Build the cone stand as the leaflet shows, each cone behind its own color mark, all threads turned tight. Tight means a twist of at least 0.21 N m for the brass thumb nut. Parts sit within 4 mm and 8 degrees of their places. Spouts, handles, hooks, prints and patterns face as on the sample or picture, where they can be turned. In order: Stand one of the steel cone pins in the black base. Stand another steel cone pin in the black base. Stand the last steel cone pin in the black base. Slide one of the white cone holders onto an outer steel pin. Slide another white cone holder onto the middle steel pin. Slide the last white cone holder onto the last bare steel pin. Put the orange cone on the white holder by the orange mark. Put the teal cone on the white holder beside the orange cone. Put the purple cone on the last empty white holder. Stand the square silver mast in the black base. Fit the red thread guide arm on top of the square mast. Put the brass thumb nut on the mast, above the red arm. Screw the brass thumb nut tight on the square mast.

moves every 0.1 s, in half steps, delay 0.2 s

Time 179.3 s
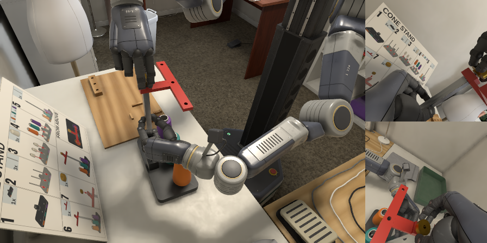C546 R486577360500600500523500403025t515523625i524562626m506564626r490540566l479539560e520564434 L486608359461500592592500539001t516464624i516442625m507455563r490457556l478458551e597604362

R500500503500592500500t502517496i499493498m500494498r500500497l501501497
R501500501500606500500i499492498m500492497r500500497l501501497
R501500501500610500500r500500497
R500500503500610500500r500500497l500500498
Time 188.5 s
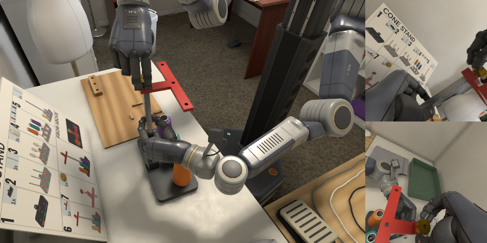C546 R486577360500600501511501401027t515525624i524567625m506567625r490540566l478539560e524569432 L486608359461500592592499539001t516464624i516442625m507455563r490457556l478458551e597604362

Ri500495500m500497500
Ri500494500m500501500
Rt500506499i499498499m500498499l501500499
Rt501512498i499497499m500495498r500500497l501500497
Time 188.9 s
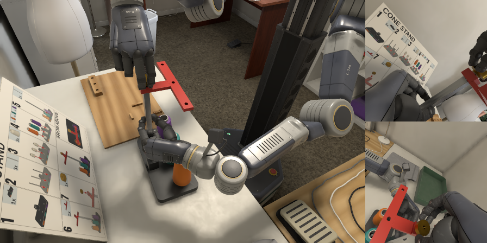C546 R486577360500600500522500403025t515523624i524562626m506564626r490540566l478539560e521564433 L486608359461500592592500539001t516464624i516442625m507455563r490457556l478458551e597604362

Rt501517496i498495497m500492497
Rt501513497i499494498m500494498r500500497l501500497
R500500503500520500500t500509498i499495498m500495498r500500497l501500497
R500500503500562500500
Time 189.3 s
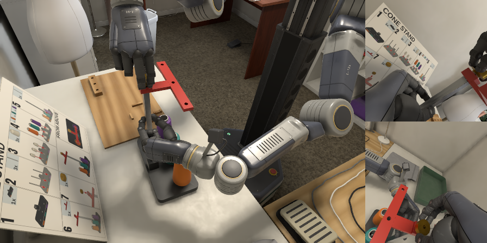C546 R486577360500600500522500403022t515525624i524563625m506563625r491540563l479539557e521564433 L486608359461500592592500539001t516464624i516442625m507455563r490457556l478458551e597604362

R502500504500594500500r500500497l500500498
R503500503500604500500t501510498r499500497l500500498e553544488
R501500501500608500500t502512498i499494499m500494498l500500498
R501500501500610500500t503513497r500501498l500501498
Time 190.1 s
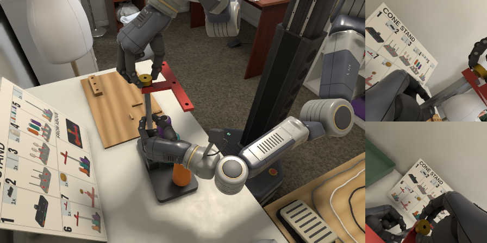C546 R486577360500600500411500454022t515526624i524562625m506563625r491541558l479540552e535574429 L486608359461500592592500539001t516464624i516442625m507455563r490457556l478458551e597604362

R500500503500504500500t500499500i500501500m500501500r500499501l500499501
R502500504501454499500t500498500i500502500m500502500
R502500504501418499500t500497500i500503500m500503500
R500500503500400500500t500495500i499506500m500507500r500500501
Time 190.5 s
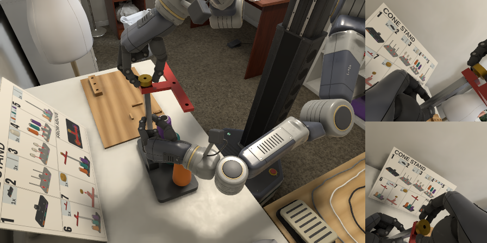C546 R486577360500600500403500477025t514524624i524564626m506565626r490540558l478540552e537567428 L486608359461500592592500539001t516464624i516442625m507455563r490457556l478458551e597604362

R497500503500394500500t500497500i499508500m500507500r500500502l500500503
R497500503500392500500t501500500i500506500m500504500r500501505
R499500504500390500500t501505500i500495500m500495500r500501507l501500506
R499498504500390500500t501506501i500494500m500494500
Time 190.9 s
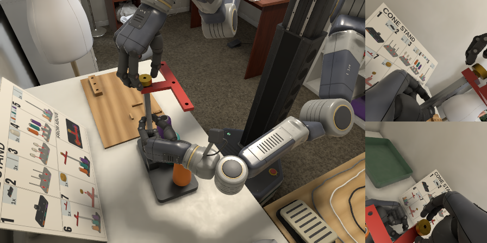C546 R486577360500600500436500423036t514520624i524570626m506571626r490540559l478539553e533576430 L486608359461500592592500539001t516464624i516442625m507455563r490457556l478458551e597604362

R500498503499396499500t500505501i500494500m500494500
R500498503499432499500t500499500i500494500m500494500l500500501
Rt500499500i500494500m500494500
Rt500499499i500493499m500499499
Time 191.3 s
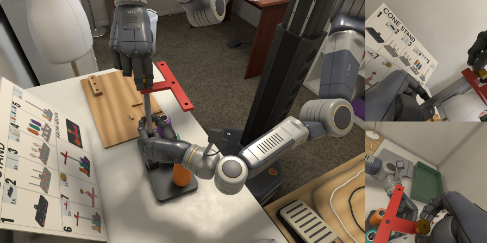C546 R486577360500600500518500402026t515525625i524566626m506566626r491541566l479539559e523567433 L486608359461500592592499539001t516464624i516442625m507455563r490457556l478458551e597604362

R502500504500506500500t500507499i500498499m500499499
R500500503500540500500t500514497i499497498m500497498r500500498l500500498e528528490
R500500503500580500500t500515497m500495498r500500497
R502500504500602500500t502513497i499495498m500494498l501500497
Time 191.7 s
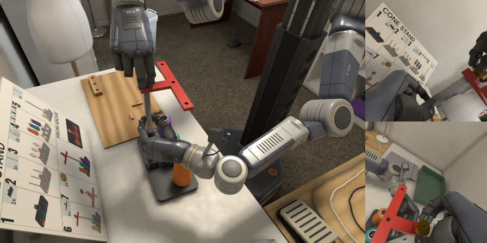C546 R486577360500600500517500401024t515524625i524562626m506564625r491541566l479539559e521565434 L486608359461500592592500539001t516464624i516442625m507455563r490457556l478458551e597604362

R502498504500608500500t503513497i499493499m499493498r499500497
R501498501500610500500t503514496i498492498m499492497r499500497l501501498
R500500500500610500500t503515496r500500497l500500498
R500498500501608501500r500500497l500500498
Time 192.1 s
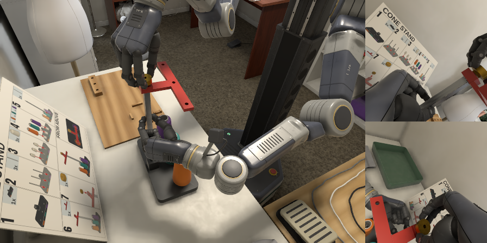C546 R486577360500600500445500416022t514526624i524563626m506564625r490541562l479539556e531575431 L486608359461500592592500539001t516464624i516442625m507455563r490457556l478458551e597604362

R500498503501606501500t502514497i499493498l500500498
R500498503501574501500t501506499i500497499m500497499r500501500l500501500
Rt500499500i500501500m500501500r500500502l500500501
R500498506500478500500t500498500i500502500m500502500
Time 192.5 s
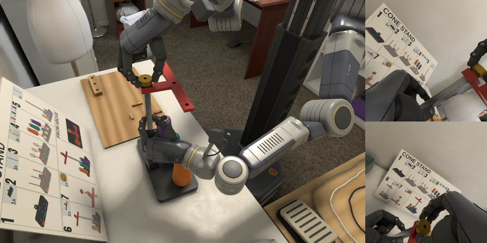C546 R486577360500600500402500479022t515526624i524563626m506563625r490540559l479540554e536569428 L486608359461500592592500539001t516464624i516442625m507455563r490457556l478458551e597604362

R500500506500434500500t500497500i500503500m500503500
R499500504500408500500t500496500i500503500m500503500
R500500503500396500500i499508500m500507500r500500502l501500502
R497500503500392500500t501499500i500506500m500505500l500500502
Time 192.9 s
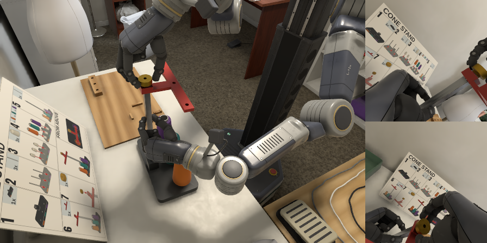C546 R486577360500600500411500454028t514523624i524566626m506567625r490540561l478540555e536571429 L486608359461500592592500539001t516464624i516442625m507455563r490457556l478458551e597604362

R497500503500390500500r500500502e465484506
R499498504500390500500t500507500i500494500m501495500r500500503l500499503
R500498503500390500500t500506500r500500503
R500498503500412500500t500506500i500493500m500495500
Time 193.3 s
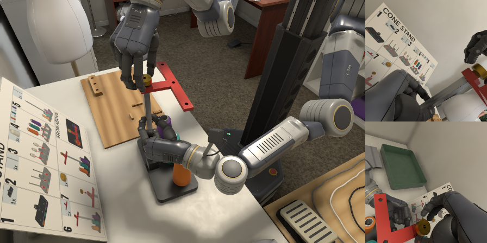C546 R486577360500600500472500404036t515522624i524572626m506572625r490540563l478540557e531574431 L486608359461500592592500539001t516464624i516442625m507455563r490457556l478458551e597604362

R500498503499456499500t500500499i500493500m500495500
Rt500499500i500493500m500495500
Rt500504499i500498499m500499499
R499500504500520500500t500511498i499498498m500499498r500500499l500501499
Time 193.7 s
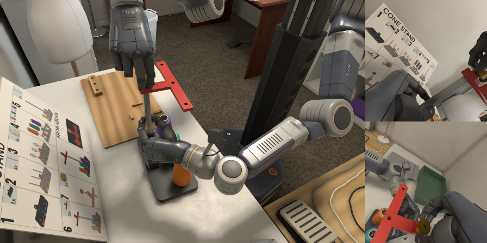C546 R486577360500600500522500403025t516524624i524564626m506565626r490540566l479539559e521564433 L486608359461500592592499539001t516464624i516442625m507455563r490457556l478458551e597604362

R499500504500562500500t500517496i499496498m500497498r500500497l501500497
R500500503501594501500t501517496i499493498m500494498l501501497
R503500503501606501500t502515496i499492498r500500497
R501500501500608500500m499493498r500500497l501501498
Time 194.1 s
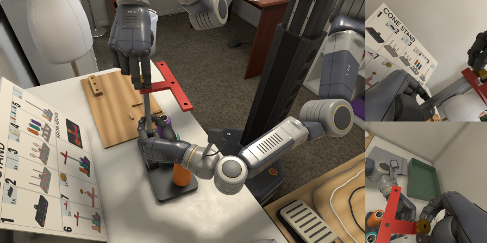C546 R486577360500600500492500400023t514527624i524564625m507565625r490540564l479539557e525569432 L486608359461500592592499539001t516464624i516442625m507455563r490457556l478458551e597604362

R500498503500610500500r500500497l500500498e539500489
R499498501501610501500r500500497l500500498
R499500501501608501500
R500498503500592503500t502509498i499495499m500496499l500500499
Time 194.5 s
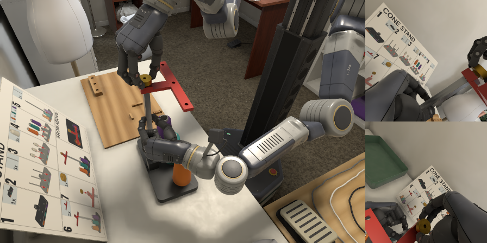C546 R486577360501600500422501437022t514527624i524564626m506565625r490540560l479540555e534575430 L486608359461500592592500539001t516464624i516442625m507455563r490457556l478458551e597604362

R499498504500552503500t500502500i500499500m500499500r500500501l500500501
Rt500499500i500501500m500501500
R499500504t500498500i500502500m500502500
Rt500497500i500504500m500504500
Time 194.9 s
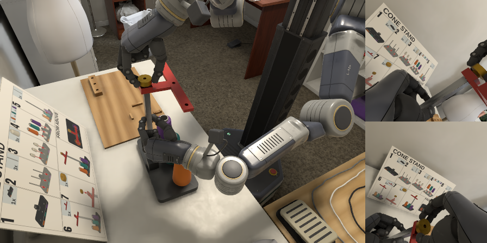C546 R486577360499600500401499485024t514526624i525564626m506566626r490540560l479540554e537566428 L486608359461500592592500539001t516464624i516442625m507455563r490457556l478458551e597604362

Rt501495500i500507500m500505500r500500501
Rt501497500r500500502l500500502
Ri499504500r500501503l500500503
R500498503500488500500r499501503
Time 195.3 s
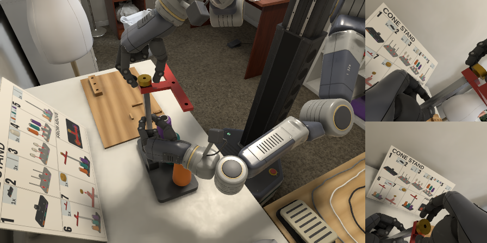C546 R486577360499600500401499485034t514522624i525570626m506571625r491540561l479540555e537565428 L486608359461500592592500539001t516464624i516442625m507455563r490457556l478458551e597604362

R500500503500452500500r500500502l500500502
R499502504501420499500r500500502 Lt499470487
R499500504499402499500l500500501
R499498504499394499500r500500501
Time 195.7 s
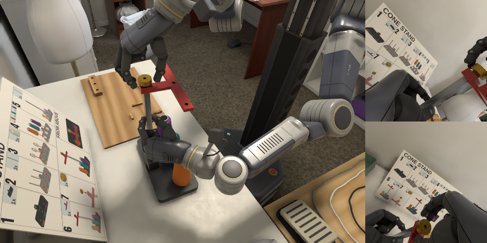C546 R486577360500600500408500462036t515521624i524572626m506572626r490541564l478540558e537569428 L486608359461500592592500539001t516464624i516442625m507455563r490457556l478458551e597604362

R499498504500390500500
R500498503500390500500t500504500i500495500m500496500l501499501
R500500503500390500500t500505500i500493500m500495500
R500500503500396500500t500505500i500493500m500495500
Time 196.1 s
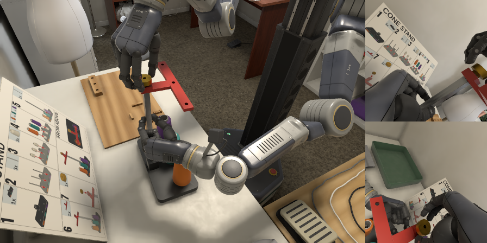C546 R486577360500600500453500412036t515521624i524572626m506572626r490541565l478540559e531575431 L486608359461500592592500539001t516464624i516442625m507455563r490457556l478458551e597604362

R500498503499432499500t500499500i500493500m500495500
Rt500499500i500493500m500495500
Ri500498499m500495500
R502500504500506500500m500494500
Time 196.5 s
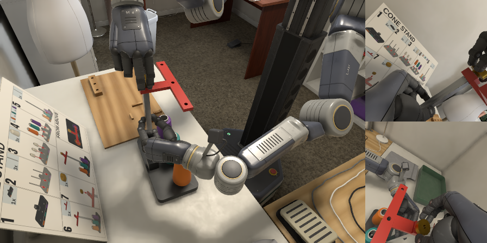C546 R486577360500600500522500403026t515524625i524564626m506565626r490541566l479539560e521565433 L486608359461500592592500539001t516464625i516442625m507455563r490457556l478458551e597604362

R499500504500540500500t500505499i500495499m500499499e526530491
R499500504500580500500t500510498i499492499m500497498r500500499l500501498
R502500504500602500500t501513497i499492498m500495497r500500497l501500497
R503500503501608501500t502514497m500494497l501500497
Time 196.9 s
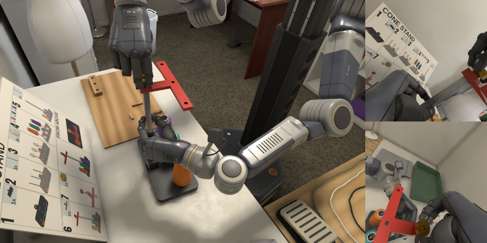C546 R486577360500600500502500400024t515523625i524562626m506563626r490541566l479539560e523567433 L486608359461500592592500539001t516464625i516442625m507455563r490457556l478458551e597604362

R501500501500610500500t503514497i498492497m500493497r500500497l501500497
R501500501500610500500t504516496i498491497r500500497
R500500503500608500500l500500498
R500498503500604500500t504514497i498492498r500500498l500500498
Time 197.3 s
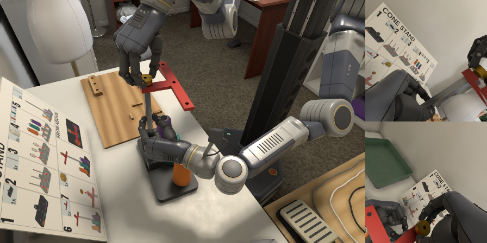C546 R486577360500600500428500430022t514524624i524561626m506562625r490540562l479539556e533576430 L486608359461500592592500539001t516465625i516442625m507455563r490457556l478458551e597604362

R500498503500572500500t501506499i499496499m500497499r500500499l500500499
Rt499499500i500500499m500501500r500500501l500500501
R502500504501478499500t499498500i500501500m500502500
R502500504501434499500t500497500i500502500m500503500
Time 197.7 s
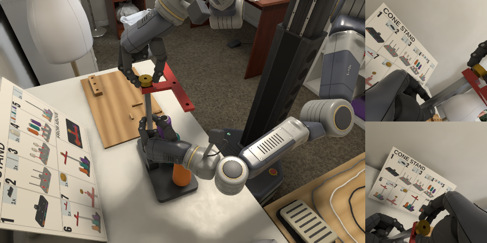C546 R486577360499600499401499485023t514524624i524562626m506563626r491540560l479539554e537567428 L486608359461500592592500539001t516465625i516442625m507455563r490457556l478458551e597604362

R500500503501408499500t500496500i500503500m500503500e494546510
R500500503500396500500t500496500i500509499m500508499r500500502l500500502
R499500504500392500500t501500500i499509499
R497500503500390500500i499505500m500504500r500500502l500500503
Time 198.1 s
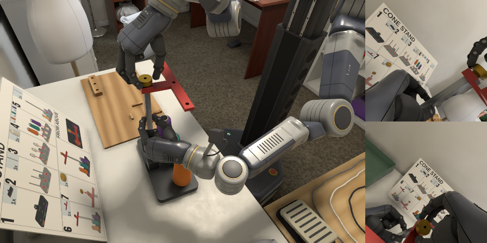C546 R486577360501600500421500438031t514521624i525566626m506567626r491540561l479539555e536574429 L486608359461500592592500539001t516464625i516442625m507455563r490457556l478458551e597604362

R497498503500390500500t501507500i499496500m500496500r499500503l500500503
R499498504500390500500i500496500m500496500
R500498503497410500500t500505500i500495500m500495500
R500498503497454500500t500499500i500495500m500496500r500500501
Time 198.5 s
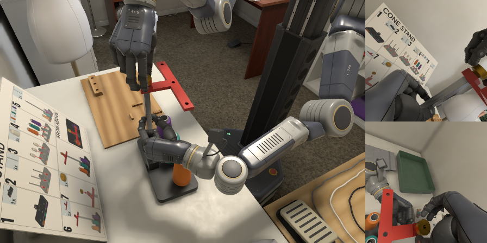C546 R486577360500600501492501400032t515524624i523570625m506570625r490540565l479539559e528572431 L486608359461500592592500539001t516464625i516442625m507455563r490457556l478458551e597604362

Rt500499500i500495500m500496500
Ri500495500m500495500
R500500503501522499500i500495500m500496500
R499500504501562499500i500500499m500495500
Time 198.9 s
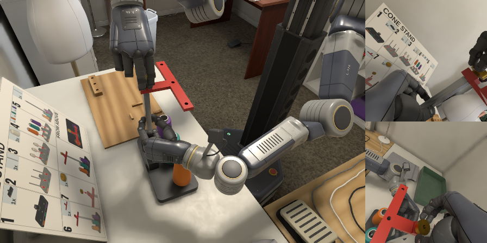C546 R486577360500600500523500403027t515523625i524564626m506565625r490540566l478539560e521564433 L486608359461500592592500539001t516464625i516442625m507455563r490457556l478458551e597604362

R502502504500594500500t500507499i500498499m500499499e556558485
R503502503500606500500t501513497i499496498m500497498r500500497l501500498
R503500503501608501500t503517496i499493498m500495497
R499500501501610501500m499493497r500500497l501500497
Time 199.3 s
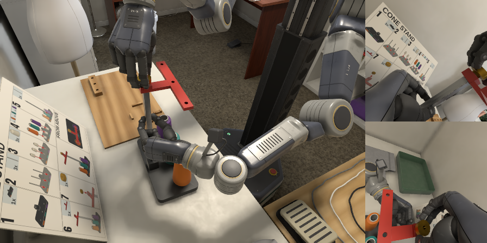C546 R486577360500600500472500404025t514524625i524563625m506564625r490540566l478539559e528572431 L486608359461500592592500539001t516464625i516442625m507455563r490457556l478458551e597604362

R499500501500610500500i499492498r500500497
R500500503500606500500t503514497r500500497l501500498
R500498503501592501500t502509498i499495499m500495499r500500499l500500499
R500498503501552501500t500502500i500499500m500499500r500500501l500500501
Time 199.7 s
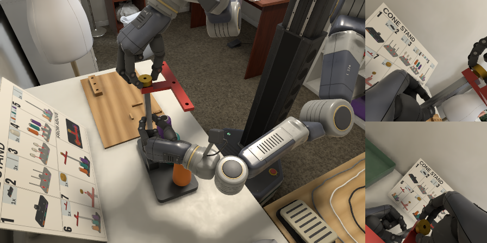C546 R486577360500600499411500454023t514526624i524563625m506564625r490540562l479539556e536574429 L486608359461500592592500539001t516464625i516442625m507455563r490457556l478458551e597604362

R502500504501504501500t500499500i500501500m500501500
R502500504501454499500t500498500i500503500m500502500
R500500503501418499500t500497500i500503500m500503500r500500501 Li506529485
R499500504500402500500t500496500i500504500m500504500
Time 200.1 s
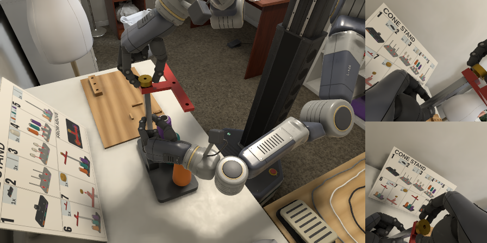C546 R486577360500600500403500477026t514524624i525564626m506565625r490540562l479539557e537567428 L486608359461500592592500539001t516464625i516442625m507455563r490457556l478458551e597604362

R499500504500394500500t500498500
R499500504500390500500i500504500m500504500r500500501l500500501
R497500503500390500500t501505500i499496500m501496500r500500503l500500503
R497498503500390500500t501506500i499494500
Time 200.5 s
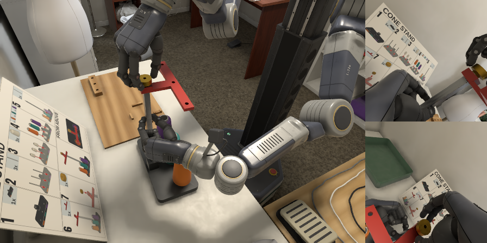C546 R486577360500600501444500417033t514521624i525569626m506570625r490540563l479539557e534575430 L486608359461500592592500539001t516464625i516442625m507455563r490457556l478458551e597604362

R500498503499396499500t501506500m500495500
R502498504499432499500t501500500i500494500m500494500
Rt499500500i500499500
Rt499505499i500498499m500499499
